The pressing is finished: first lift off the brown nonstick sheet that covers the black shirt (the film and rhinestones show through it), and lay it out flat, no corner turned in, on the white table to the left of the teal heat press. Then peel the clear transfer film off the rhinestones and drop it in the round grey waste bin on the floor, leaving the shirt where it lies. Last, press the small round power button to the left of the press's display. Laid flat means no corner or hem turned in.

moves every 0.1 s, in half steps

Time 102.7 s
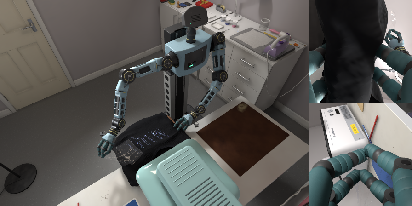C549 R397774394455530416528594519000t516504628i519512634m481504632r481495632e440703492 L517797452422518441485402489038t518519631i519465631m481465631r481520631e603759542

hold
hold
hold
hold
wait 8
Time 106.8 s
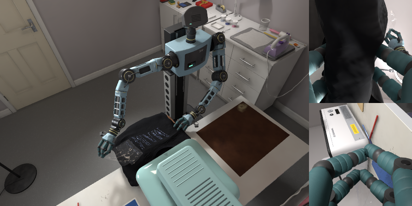C549 R397774394455530416528594519000t516504628i519512634m481504632r481495632e440703492 L517797452422518441485402489038t518519631i519465631m481465631r481520631e603759542

hold
hold
hold
hold
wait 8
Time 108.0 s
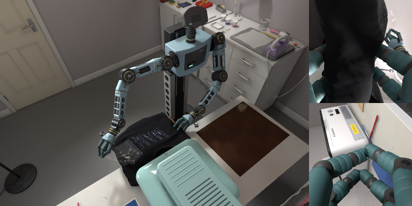C549 R397774394455530416528594519000t516504628i519512634m481504632r481495632e440703492 L517797452422518441486402489038t518519631i519465631m481465631r481520631e603759542

hold
hold
hold
hold
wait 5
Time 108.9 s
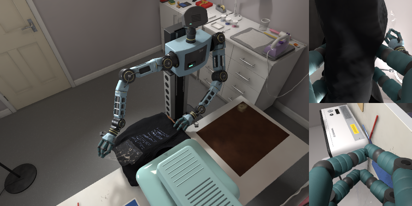C549 R397774394455530416528594519000t516504628i519512634m481504632r481495632e440703492 L517797452421518441486402489038t518519630i519465631m481465631r481520631e603759542

hold
hold
hold
hold
hold
